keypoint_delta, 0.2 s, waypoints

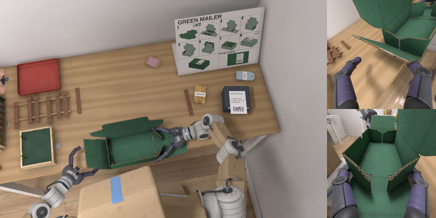R -41 1412 350, -93 31 -20, -21 0 98, 126, tips 0 -79 144, 0 75 146. L -333 1380 281, 42 47 78, 79 23 -57, 99, tips 0 58 146, 0 -58 147. Base. Camera 1438, 0 94 35, 100 0 0

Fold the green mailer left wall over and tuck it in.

R500501500500500503501501494t500507503i500488504 L516489510486509500521492495t500496500i500508500
